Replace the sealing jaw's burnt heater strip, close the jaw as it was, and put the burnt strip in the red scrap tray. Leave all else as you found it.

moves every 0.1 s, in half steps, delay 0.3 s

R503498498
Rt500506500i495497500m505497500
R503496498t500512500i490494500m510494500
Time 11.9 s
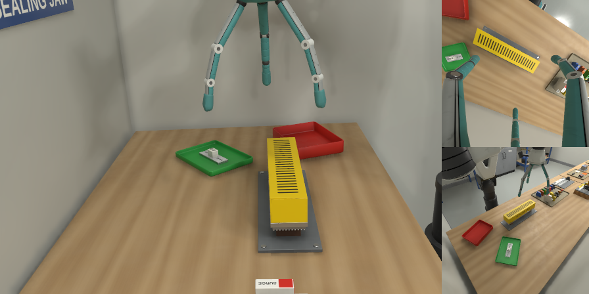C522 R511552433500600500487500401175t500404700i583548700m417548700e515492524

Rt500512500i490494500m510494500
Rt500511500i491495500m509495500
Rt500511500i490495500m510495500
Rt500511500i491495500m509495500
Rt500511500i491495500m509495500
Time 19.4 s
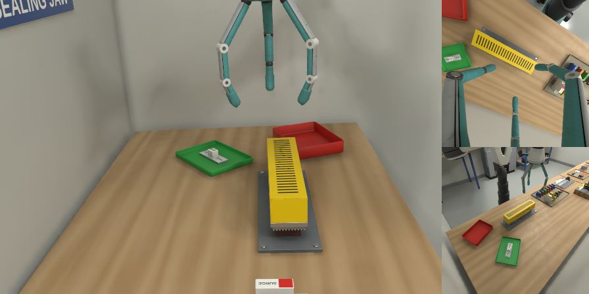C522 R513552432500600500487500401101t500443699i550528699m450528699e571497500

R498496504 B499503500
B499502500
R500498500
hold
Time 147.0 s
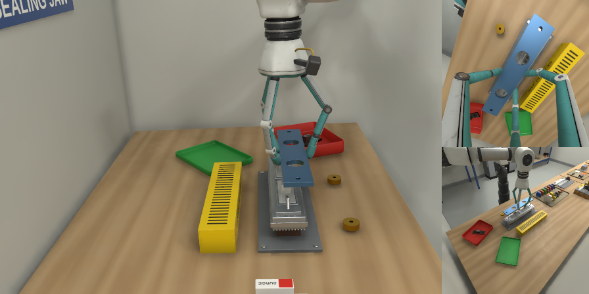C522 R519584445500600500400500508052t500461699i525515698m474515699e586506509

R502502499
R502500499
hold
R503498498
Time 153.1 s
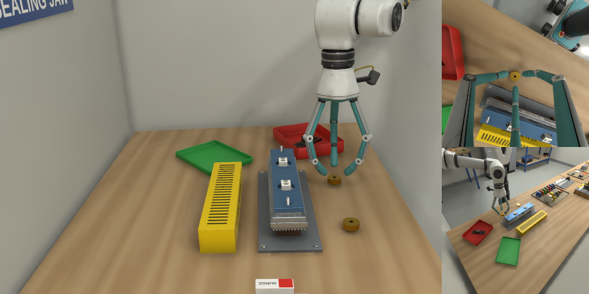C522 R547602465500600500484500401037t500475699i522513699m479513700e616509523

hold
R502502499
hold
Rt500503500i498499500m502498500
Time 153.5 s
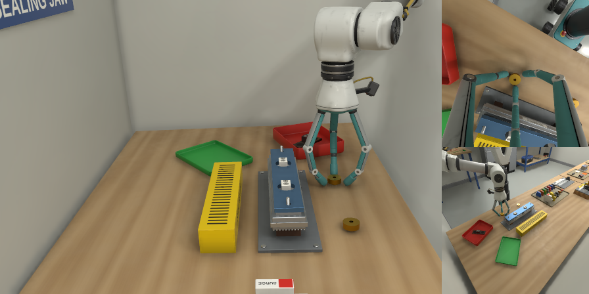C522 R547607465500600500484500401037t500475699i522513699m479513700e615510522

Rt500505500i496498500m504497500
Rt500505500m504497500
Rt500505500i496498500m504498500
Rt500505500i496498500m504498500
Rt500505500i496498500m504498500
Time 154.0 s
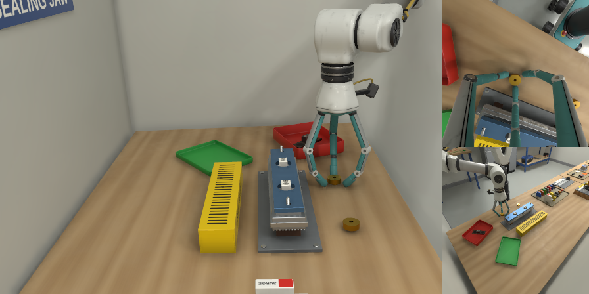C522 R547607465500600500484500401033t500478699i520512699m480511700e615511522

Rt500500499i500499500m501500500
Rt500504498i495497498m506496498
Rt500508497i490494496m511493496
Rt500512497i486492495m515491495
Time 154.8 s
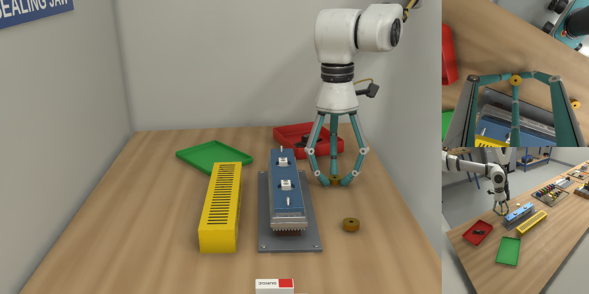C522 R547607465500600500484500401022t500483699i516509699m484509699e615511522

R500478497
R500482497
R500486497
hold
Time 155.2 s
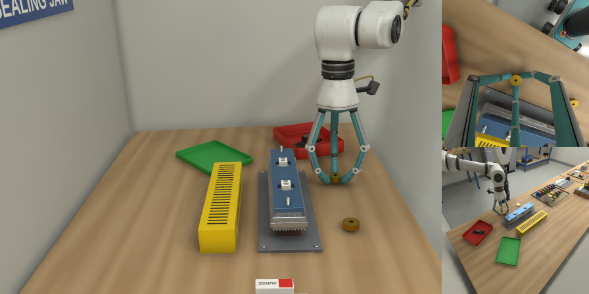C522 R548605465500600500484500401022t500484699i516509699m485509699e616510522

hold
hold
hold
R497482500502474499500
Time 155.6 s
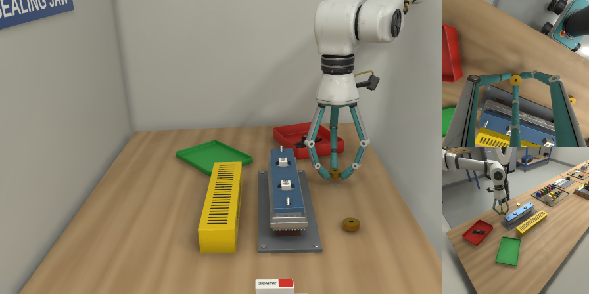C522 R547603465500600500484500401022t500484699i516509699m485509699e616509522

R491466502502446499500
R481448504500414500500
R474440505500394500500
R468436507500384500500i486493495m513491494
R465438506500378500500e486476498
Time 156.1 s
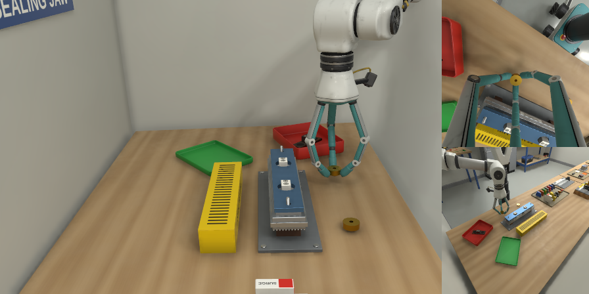C522 R547601466500600500496500400022t500484699i516509699m485509699e616509522

R460442510500376500500e482476496
R456446511500376500500e479474496
R450454513500376500500
R444462515500376500500
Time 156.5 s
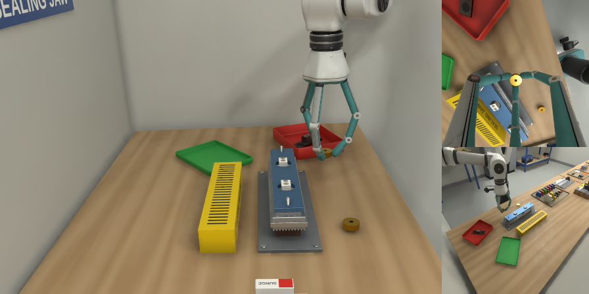C522 R542592467500600500556500417022t500484699i515510699m484509699e614506522

R439472516501376502500
R438482517501378502500
R445498514501390502500
R454510509501406502500
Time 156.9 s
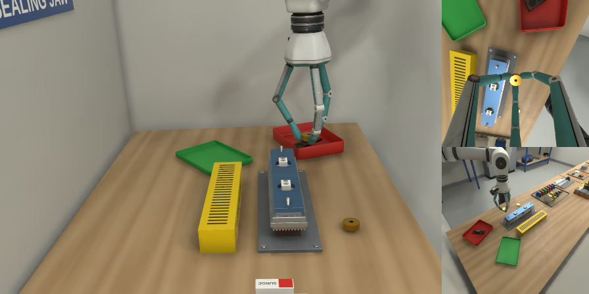C522 R533584469500600500596499474022t500484699i515510699m484509699e609502521

R472518506501438502500i487491495m514492495
R487516502e493500498
R497510500
R502504499
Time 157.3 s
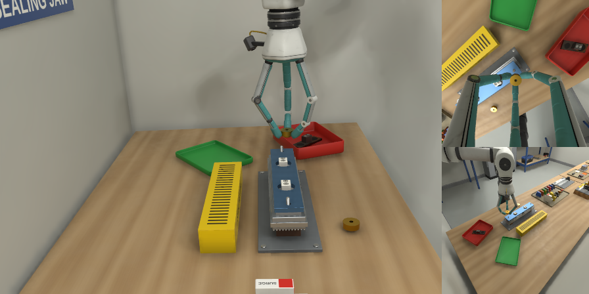C522 R523583472500600500593500537022t500484699i515510699m484509699e602503518

R502502496
R503502498500500500500
hold
hold
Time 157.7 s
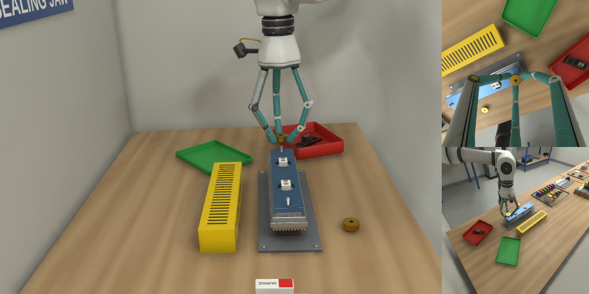C522 R521586473500600500587500550022t500484699i516509699m485509699e601503518

hold
R502502499
R502508499
R503512498
R502512496
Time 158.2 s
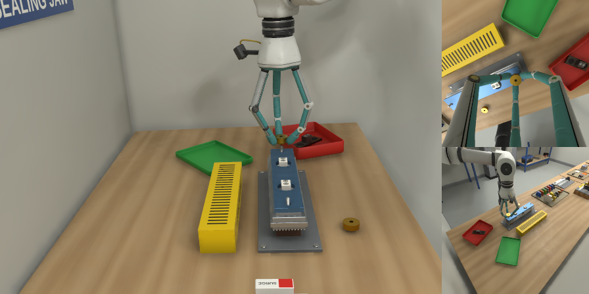C522 R521586473500600500587500550022t500484699i516509699m485509699e601503518

R502510496
R500508497500508500500i486493495m513491495
R502504499500548500500
R502500499500596500500
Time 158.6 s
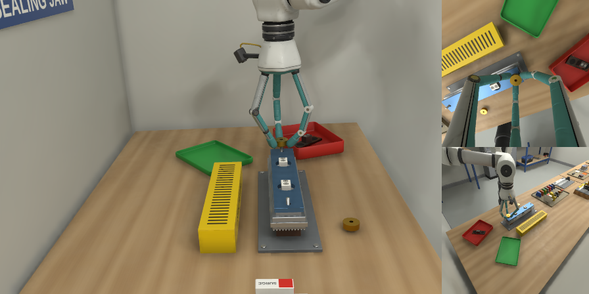C522 R522588473500600500587500550022t500484699i516509699m485509699e601504518

R502498499500634500500
R502496499500650500500e503504500
R502496499500654500500
R503496500500654500500
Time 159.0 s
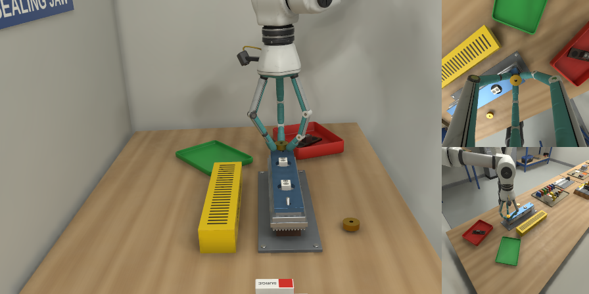C522 R522590473500600500595500530022t500484699i515509699m485509699e601505518

R504498499500654500500e503504500
R504496499500656500500
R503496498500656500500
R503496498502656499500e504502502
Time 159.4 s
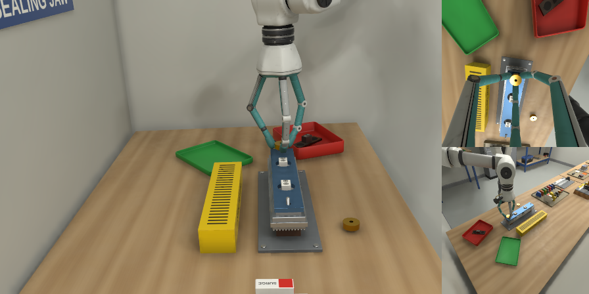C522 R522590473500600500585500447022t500484699i515509699m485509699e601505518

R505496496502654499500
R505496496502654499500
R505496496500654500500e504500502
R505496496500654500500
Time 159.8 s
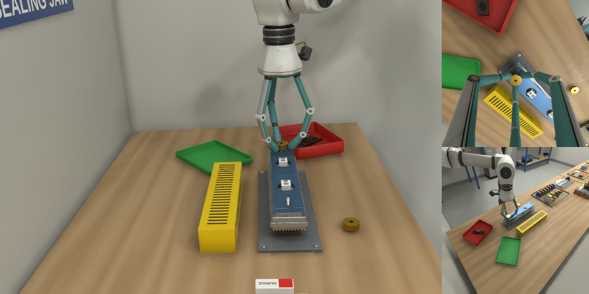C522 R522590473500600500511500401022t500484699i515509699m485509699e602506518

R504496495500656500500
R504496495500656500500
R502496496500656500500e503506500
R502496496500654500500
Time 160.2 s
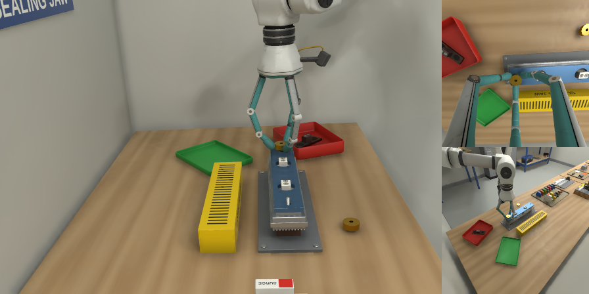C522 R522590473500600500430500428022t500484699i515509699m484510699e601506518

R502496496500654500500
R501498494500654500500e500500500
R501496494501656502500
R499496496500656500500
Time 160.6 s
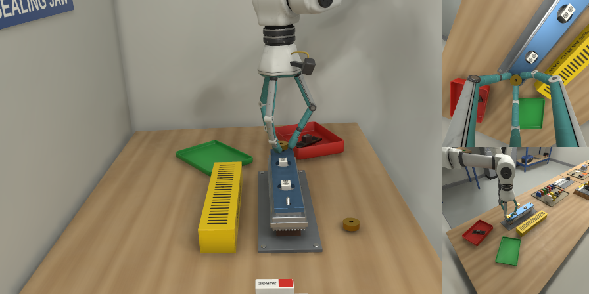C522 R522590473500600500400500509022t500484699i515509699m485510699e601507518

R500496497500654500500
R500496497500654500500
R500496497502654499500e500502500
R500496497502648499500t500509497i485493495m512490495
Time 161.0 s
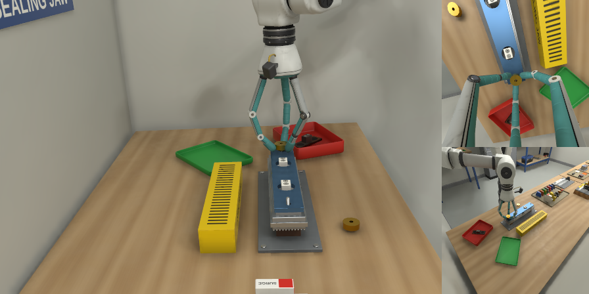C522 R522590472500600500445500583022t500484699i515509699m485510699e601508518

R500496497500606500500
R500496497501558502500
hold
hold
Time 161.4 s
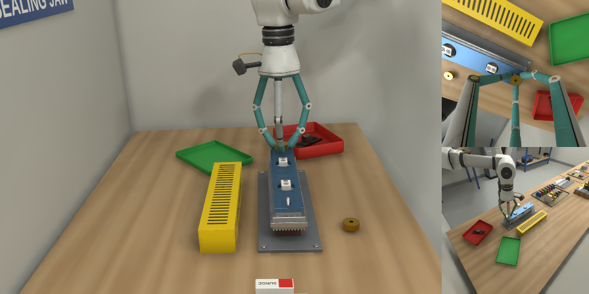C522 R522590472501600500529500596022t500484699i515509699m485510699e601509517

hold
R502496496500500500500
R502496496500494500500t500505499i493496498m507495498
R502496496500486500500t500500501i500500501m500500501
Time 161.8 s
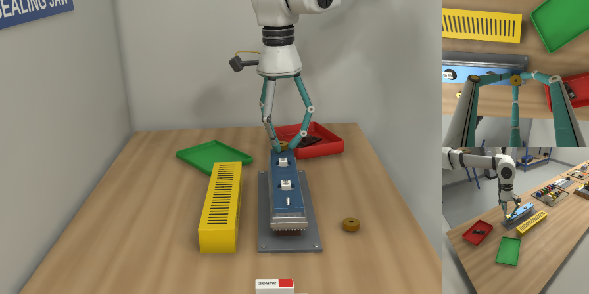C522 R522590472500600500552500585022t500484699i515510699m484509699e601509517

R503496498500456500500t500499500i501500500m499500500
R503498498500414500500t500498499i501500499m499501499
R502498499500376500500t500498499i502500499m499501499e504494502
R503498500500356500500t500497500i502501500m498502500
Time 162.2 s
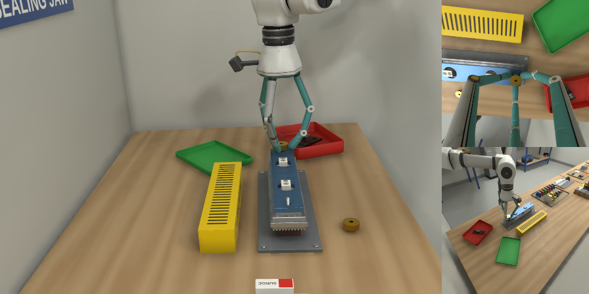C522 R522590472500600500548500588024t500483700i516511700m483510700e601509517

R503498500500350500500i502501500m498502500
R504498499500348500500t500497500i502501500m498501500
R503498498500348500500t500497500e501492502
R502496499500348500500
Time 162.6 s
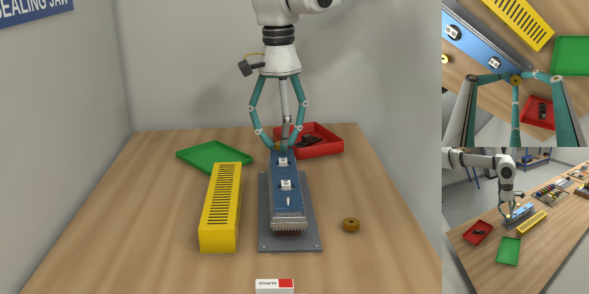C522 R522590472500600500482500598029t500480699i518512699m481511699e601508517

R502496499500348500500
R502498499500348500500i501500501
R502498499500348500500
R502498496500348500500e500494500
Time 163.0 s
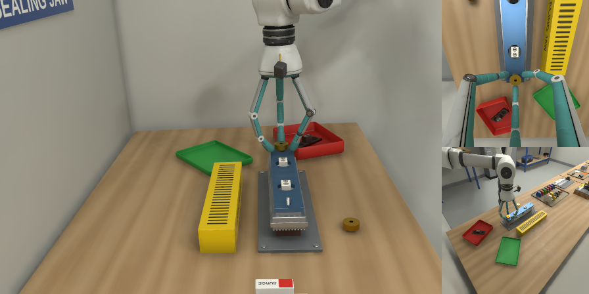C522 R522590473500600500413500549034t500477699i520512699m480512699e601507518

R502496496500348500500
R502496496500348500500
R502498499500348500500
R502498499500348500500e500498500
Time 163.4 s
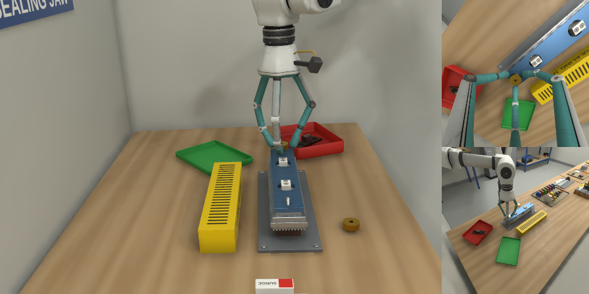C522 R522590473500600500406500465034t500477699i521512700m480512699e601507518

R502498499500348500500
R502496496501348502500
R502498496501348502500e500496500
R503498498500348500500
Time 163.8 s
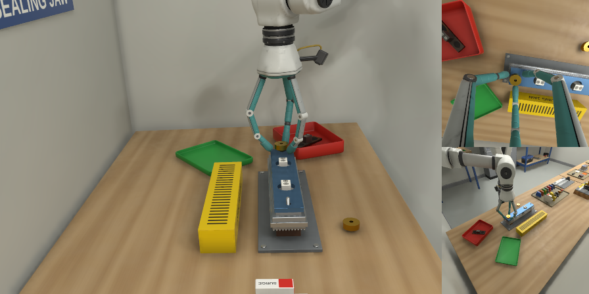C522 R522590473500600500467500406034t500477699i521512700m480512699e601507518

R502498499500348500500
R502496499500346500500e501492502
R500496497500346500500
R500496497500348500500
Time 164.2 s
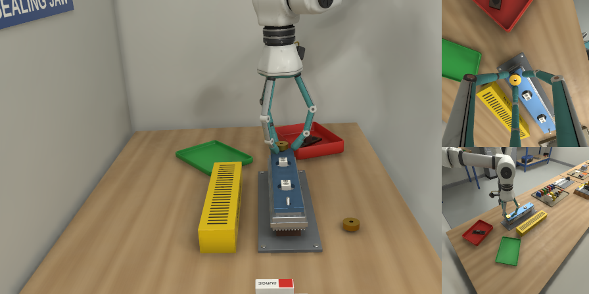C522 R522590473500600500551500414034t500477699i521512700m480512699e601506518

R502498496500348500500t500504501i495497500m503498501
R502498499498348501500e504494502
R503498498498374501500t500504500i495497499m504498500
R502496499501420502500t500506500i495497500m505497500
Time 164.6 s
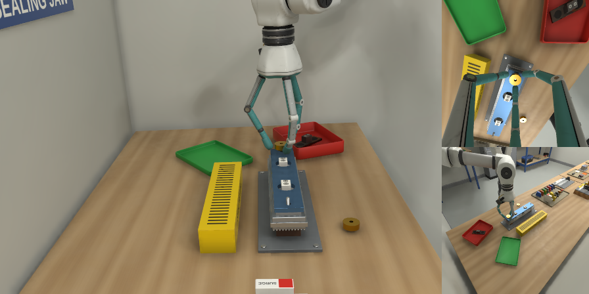C522 R522590473501600500599499485034t500477699i521512700m480512699e601505517

Ri495497500m505497500
Rt500501500i499499500m501500500
R503498498500498500500t500505498i494495497m507497497
Rt500509496i489492495m512494495
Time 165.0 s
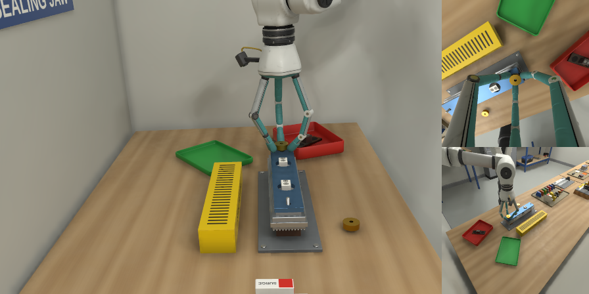C522 R522590473500600500589500546025t500481700i516510700m483509700e601504518

Rt500512496i486490494m516492494
R502496496500508500500m515493495
R502496496500550500500
R502496496500598500500m514493495
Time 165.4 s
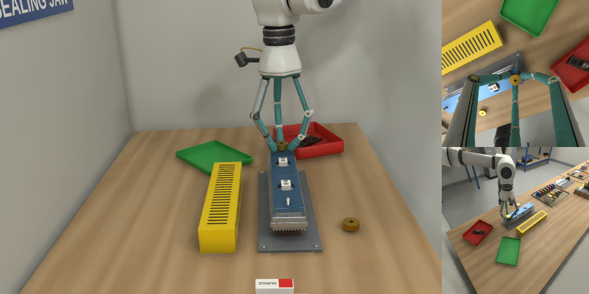C522 R522590473500600500586500550022t500482699i515510700m484508699e601504518

R502496499500634500500
R502496499500648500500e503504500
R502496499500654500500i485493494m512491495
R502496499500656500500
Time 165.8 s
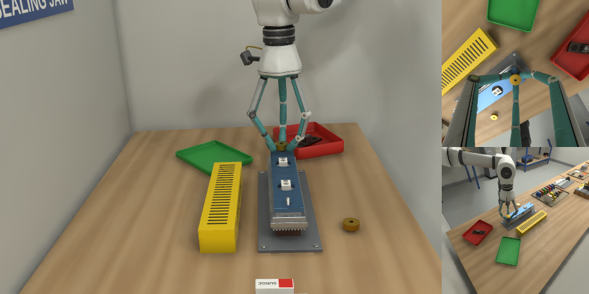C522 R522590473500600500598500520022t500482699i516508700m486510699e601504518

R503498498500656500500e504502502
R503496498500654500500
R502496496502654499500
R500496497502654499500
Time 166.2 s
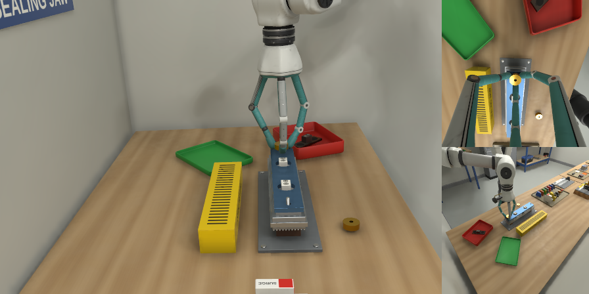C522 R522590473500600500578500437022t500482699i515509699m485509699e601505518

R500496497502656499500e500502500
R503496498500656500500
R503496498500654500500
R503496498500654500500
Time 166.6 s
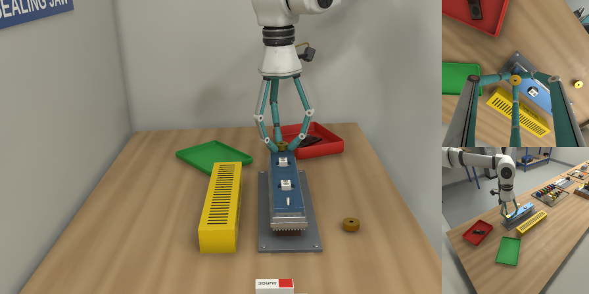C522 R522590473500600500501500400022t500482699i515509699m485509699e601506518

R503498498500654500500e503504500
R502496496500656500500i485493495m512490495
R502496496500656500500
R502496496500656500500e504500502
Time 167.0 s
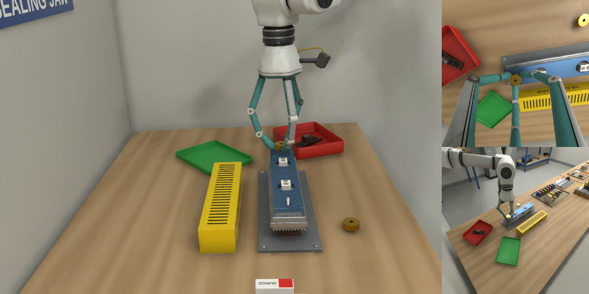C522 R522590473500600500423500437022t500483699i515509699m485509699e601507518

R502496499500654500500
R502496499500654500500
R503496498500654500500
R503496498500656500500
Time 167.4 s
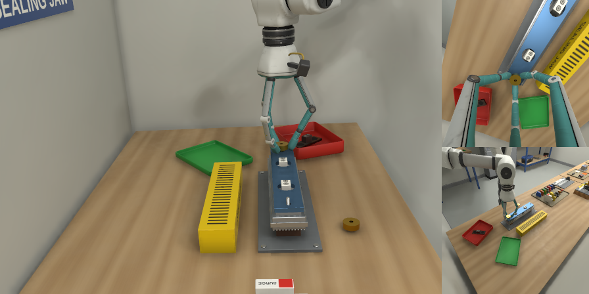C522 R522590473500600500402500521022t500483699i514510699m484508699e601507517

R502496496500656500500e504500502
R503496498502656499500
R502496496502654499500
R502498496502646499500
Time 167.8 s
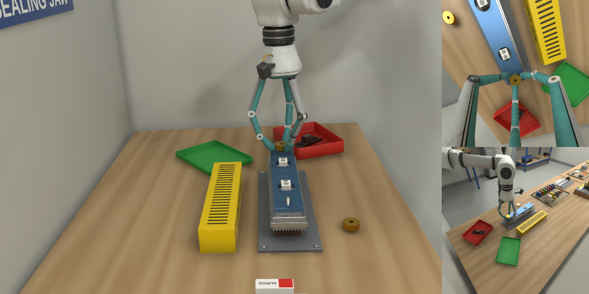C522 R522590473500600499454501589022t500483699i515510699m485508699e602508518

R503496498501606502500
R503496498i486491495m513492495
hold
R502496499500504500500
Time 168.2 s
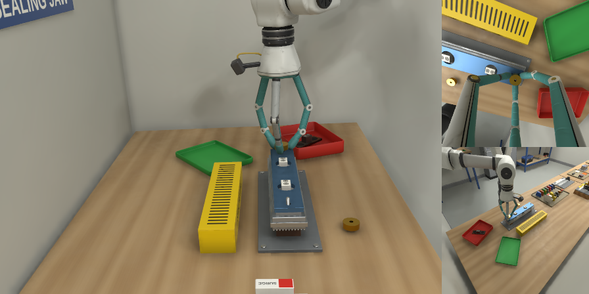C522 R522590473501600500538500592022t500483699i515510699m485508699e601509517

hold
hold
R500496497500490500500t500505499i492496498m506495498
R502496496500474500500t500501500i500500501m501500500
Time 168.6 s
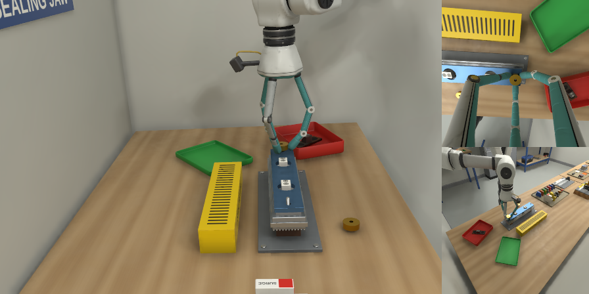C522 R522590473500600500552500585022t500483699i515509699m485509699e602509518

R502496496500434500500t500499500i501500500m499501500e500496500
R503498498500394500500t500498500i502500500m499501500
R502498499500364500500i502500499m499501499
R502498499500352500500t500497499i502500499m498501499e501492502
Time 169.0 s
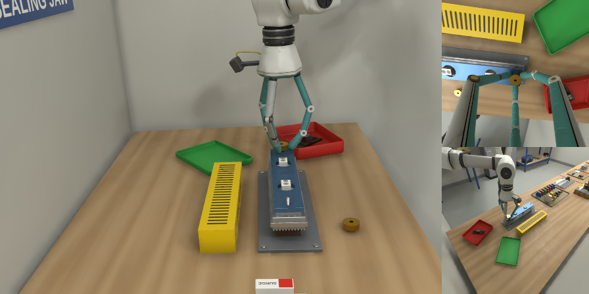C522 R522590473500600500545500589024t500482700i516510700m484509700e602509517

R500498497500350500500t500496500i503502500m497502500
R502496496500348500500
R502496496500348500500i502501500
R503496498500348500500e504494502
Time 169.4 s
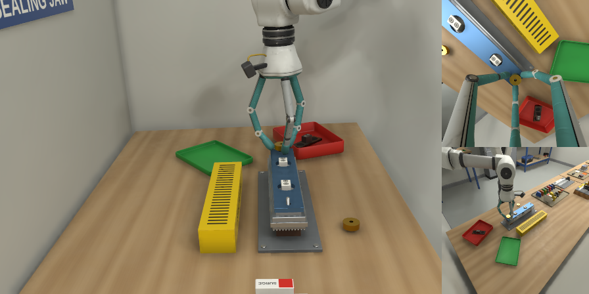C522 R522590473500600500472500596029t500479699i518511699m482510699e601509517

R502498499500348500500m499500500
R502498499500348500500
R500498497500348500500
R500498497500348500500e501492502
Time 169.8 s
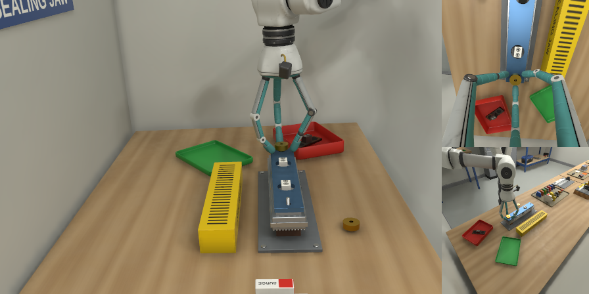C522 R522590473500600500408500540034t500476700i521512700m480512699e601508517

R503498498500348500500
R503496498500348500500
R503496498500348500500
R502496499500348500500
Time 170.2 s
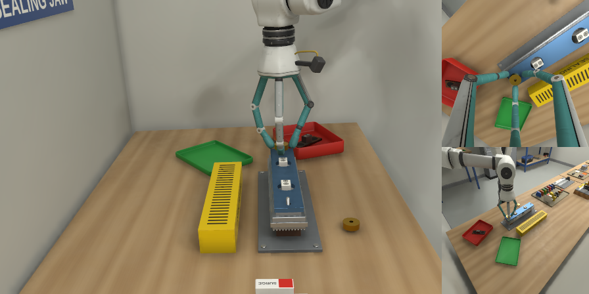C522 R522590473500600500411500455034t500476700i521512700m479512699e601507517

R500498497500346500500e500496500
R500498497500346500500
R502498496500348500500
R503498498500348500500
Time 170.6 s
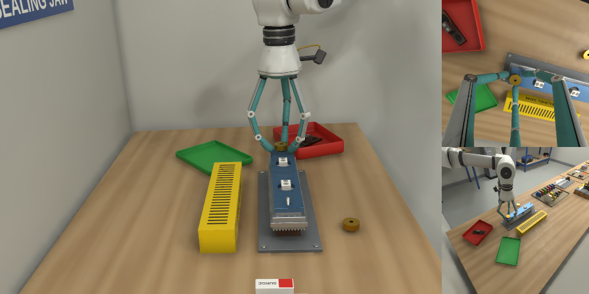C522 R522590473500600500477500403034t500476700i521512700m479512699e601506518

R503498498501348502500e500494500
R502496499501348502500
R500496497501348502500
R502498499500348500500t500503500i498499500m502499500
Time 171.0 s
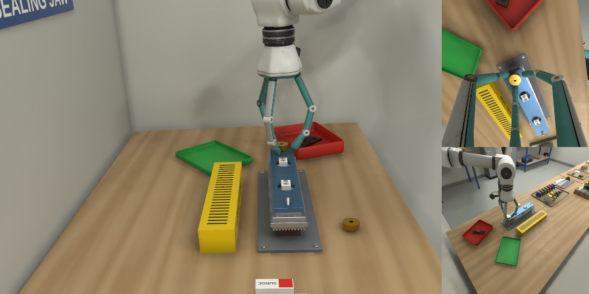C522 R522590473500600500560499420034t500476700i521512700m479512699e601506518

R502498499500348500500t500505500i496498500m504498500e500498500
R502498499500356500500t500505500m504498500
R502496496500396500500t500505500i496498500m504498500
R502496496500442500500t500501500i496497500m504498500
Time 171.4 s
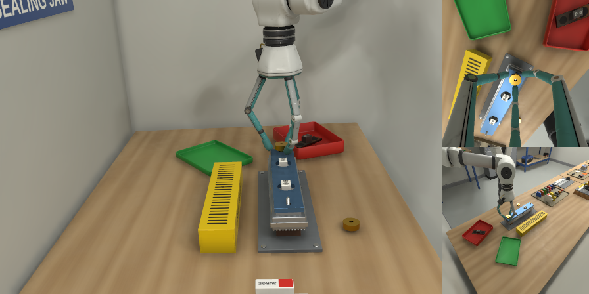C522 R522590473500600500600500495032t500478700i520511699m480511699e601505518

Ri496497500m505498500
Rt500504499i496497499m504498499
Rt500510497i492495496m508496496
Rt500513495i487492494m513493494
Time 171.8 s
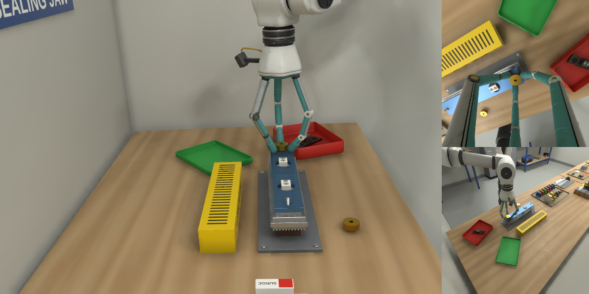C522 R522590473500600500587500549025t500481700i516510700m484509700e601505518

R502498499500528500500t500513496i486491495m514493495
R503496498500574500500t500511496i487491495
R503496498500618500500t500511497m513492495e504498502
R502496499500644500500i486492495
R502496499500652500500
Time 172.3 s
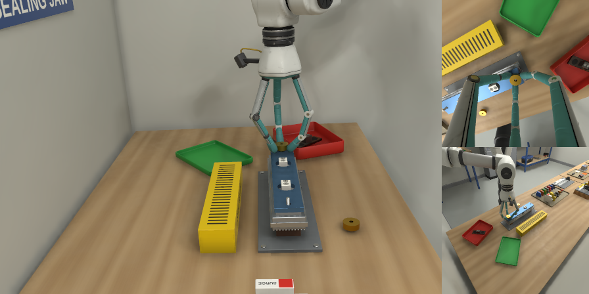C522 R522590473500600500588500548022t500483699i515509699m485509699e601505518

R503496498500654500500
R503496498500654500500e503504500
R503496498502656499500
R503496498502656499500
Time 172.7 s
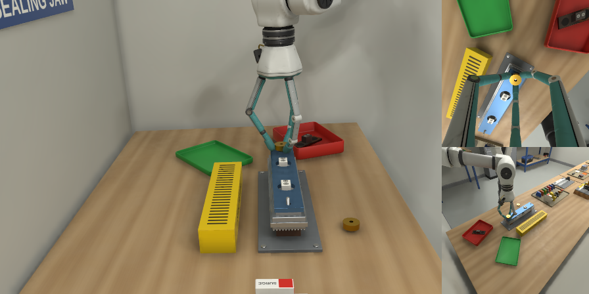C522 R522590473500600500597500477022t500483699i516509699m486509699e601505518

R503496498502656499500e500502500
R503496498500654500500m512491496
R503496498500654500500
R503496498500654500500
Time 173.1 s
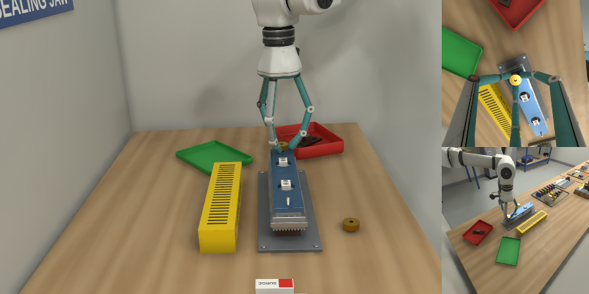C522 R522590473500600500543500410022t500483699i516509699m485509699e601506518

R502496496500656500500e500500500
R502496496500656500500
R502496496500656500500
R502496496500654500500
